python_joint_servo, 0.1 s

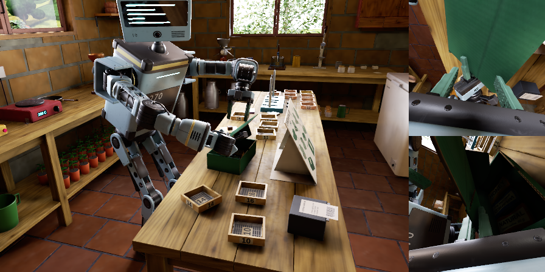R joints 100 21 -100 49 -17 84 -57, 537 -55 902, -47 83 -31, 66 10 -75, 8. L joints 114 21 -84 84 97 -72 -20, 560 1 999, 6 -42 -91, 99 15 0, 70. Torso joints 423. Base. Camera 1175 -1102 1406, -55 75 -37, 81 58 -2
right.servo_j([1.752, 0.364, -1.741, 0.857, -0.305, 1.465, -1.003])
right.gripper.move(0.008)
left.servo_j([1.998, 0.371, -1.465, 1.464, 1.698, -1.263, -0.344])
left.gripper.move(0.070)
torso.move(0.423)
base.move(0.000, 0.000, 0.000)

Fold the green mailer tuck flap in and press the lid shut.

right.servo_j([1.751, 0.363, -1.741, 0.853, -0.308, 1.470, -1.008])
right.gripper.move(0.007)
left.servo_j([1.976, 0.366, -1.469, 1.443, 1.684, -1.247, -0.368])
